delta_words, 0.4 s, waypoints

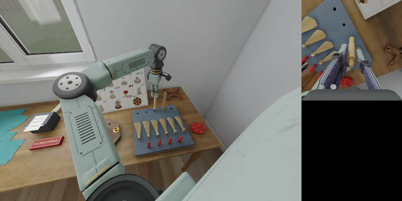R 30 404 501, 1 100 0, 34 0 94, 18. Base. Head -35 43. Camera 598, 0 68 73, 100 0 0

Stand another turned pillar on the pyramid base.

R left 51 up 36 near 20 cw 1 close 9 B500500500
